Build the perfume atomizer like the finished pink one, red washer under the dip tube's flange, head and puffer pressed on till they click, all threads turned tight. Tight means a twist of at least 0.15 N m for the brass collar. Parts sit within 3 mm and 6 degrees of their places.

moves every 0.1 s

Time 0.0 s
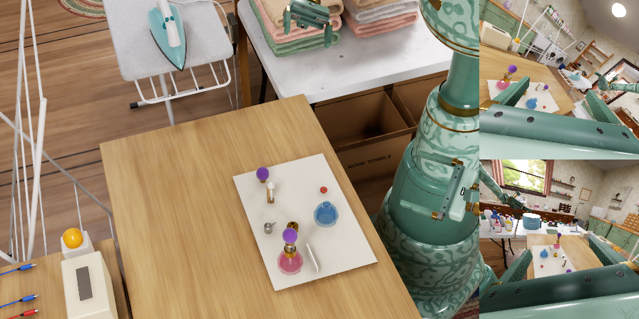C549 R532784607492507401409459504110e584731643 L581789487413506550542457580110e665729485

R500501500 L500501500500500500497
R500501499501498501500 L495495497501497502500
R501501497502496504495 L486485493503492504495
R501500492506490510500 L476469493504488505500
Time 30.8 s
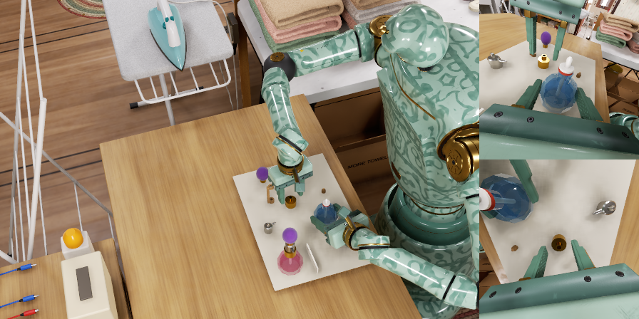C549 R517863532500600500410500456047e512808604 L538863519452538579586500551065e627841440

R500517500
R501512500
R501507501
R500503501
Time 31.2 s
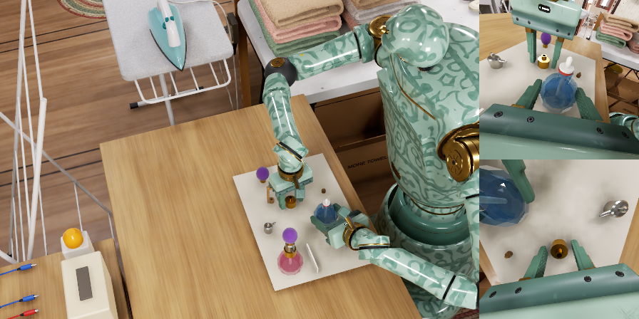C549 R517868532500600500410500456047e513812604 L538863519452538579586500551065e627841440

hold
hold
R501501500500500500480
hold
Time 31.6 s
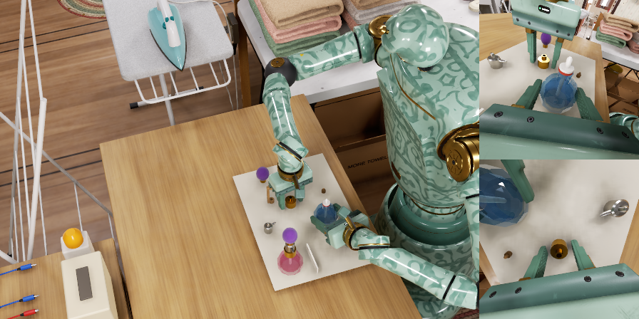C549 R517869532500600500410500456032e513812604 L538863519452538579586500551065e627841440

hold
hold
hold
R500500500500500500496
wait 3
R501489500
R503476499500501500500
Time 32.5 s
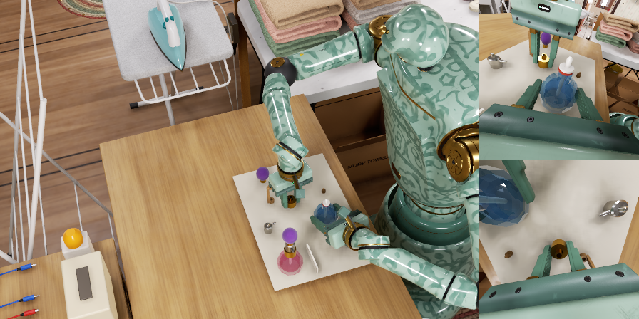C549 R517867532501600500410500456030e513811604 L538863519452538579586500551065e627841440

R512466493500505500500
R523461486500510500500
R531459480500514500500
R536461477500516500500
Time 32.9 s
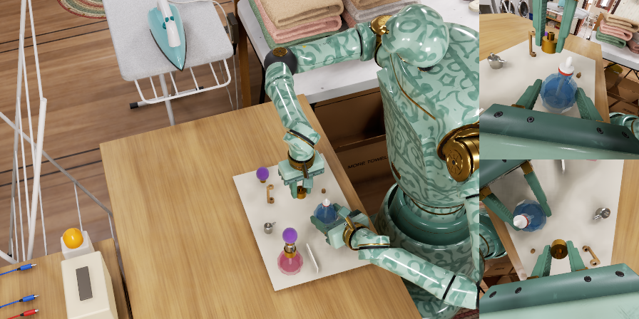C549 R525850526500600500405500468030e513797598 L538863519452538579586500551065e627841440

R539466475500516500500
R536474477500515500500
R524495485500510499500
R510514494
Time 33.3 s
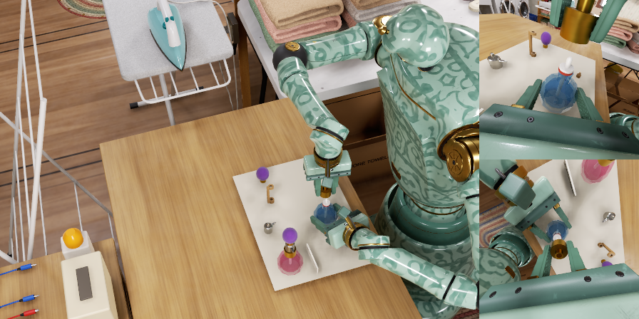C549 R539840517500600500401500488030e519786587 L538863519452538579586500551065e627841440

R501515499499501500500
hold
R500501501500500500500
hold
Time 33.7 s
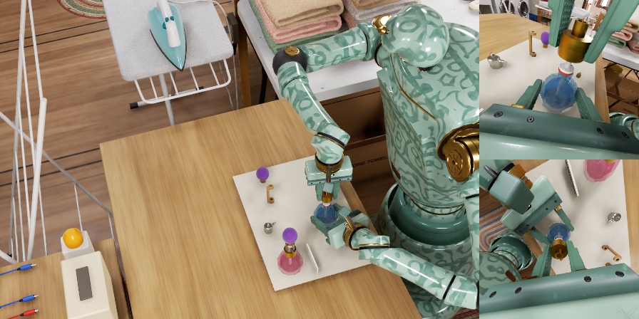C549 R539844517500600500401500489030e519788586 L538863519452538579586500551065e627841440

hold
R501503500
R501505500
R501507501
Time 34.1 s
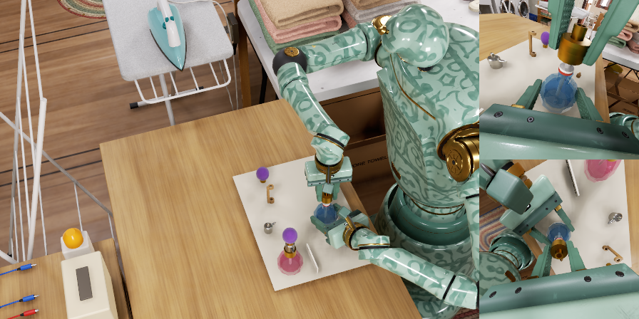C549 R539845517501600500401501489030e519789586 L538863519452538579586500551065e627841440

R501507501
R500506501
R500505500
R500505500
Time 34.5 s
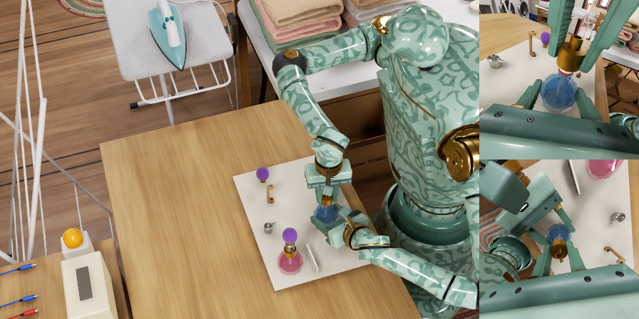C549 R539847517501600500401501489030e518791586 L538863519452538579586500551065e627841440

R501505500
R501504500
R501504500
R500505501
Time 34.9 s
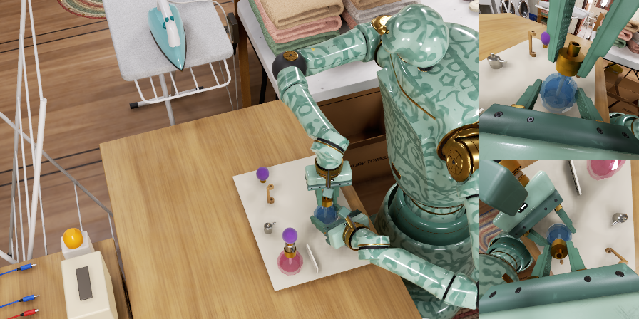C549 R540849517501600500401501489030e518792586 L538863519452538579586500551065e627841440

R500505501
R500504500
R501504500
R500501500
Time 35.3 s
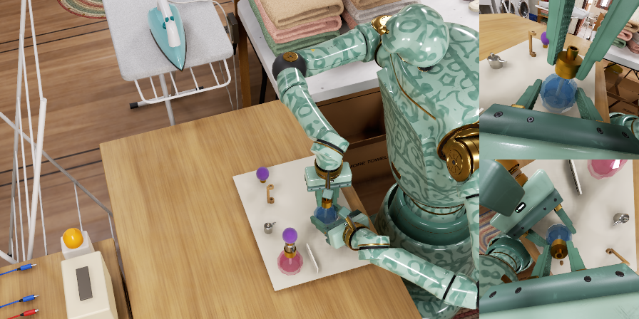C549 R540850517501600500401501489030e518793586 L538863519452538579586500551065e627841440

hold
hold
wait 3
R501501501
R501502501
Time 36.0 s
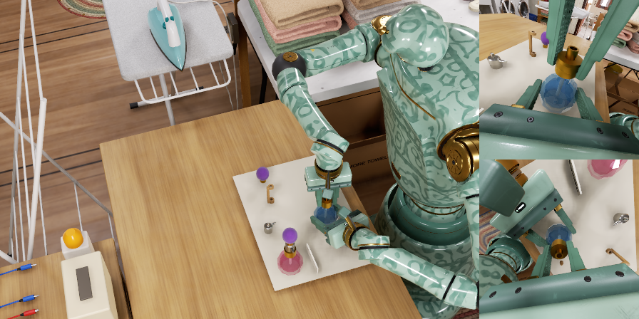C549 R540850517501600500401501489030e518793586 L538863519452538579586500551065e627841440

R501503500
hold
hold
R500501501
hold
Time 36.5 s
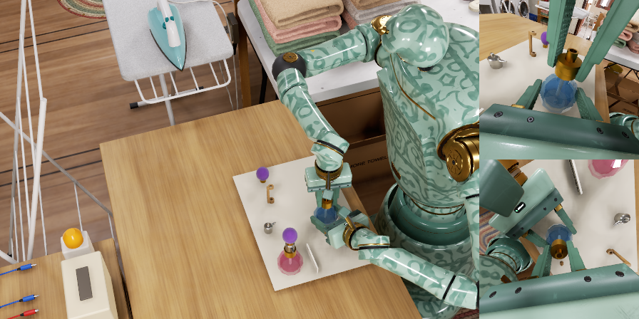C549 R540850517501600500401501489030e518793586 L538863519452538579586500551065e627841440

hold
R501500500
hold
R501500500
hold
R501501500
R501503500
R500504500
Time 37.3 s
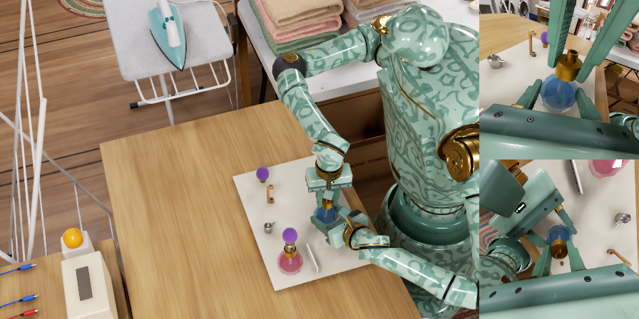C549 R540851517500600500401500489030e518793586 L538863519452538579586500551065e627841440

R500504500
R501501500
hold
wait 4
R500501500500523500500
